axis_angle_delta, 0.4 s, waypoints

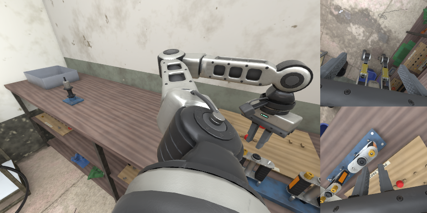R -143 -439 156, -2 -1 -100, 68 -73 0, 20. L 452 109 357, 0 0 -100, 0 -100 0, 110. Base. Head -74 32. Camera 64 -87 457, 23 -82 -52, -96 -27 0

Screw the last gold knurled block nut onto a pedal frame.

right position: -2.6 -2.1 -0.6; rotation: -0.05 0.02 1.00 30.2
left position: 0.0 0.0 0.0
base: 0.0 0.0 0.0
head: 0.1 0.0
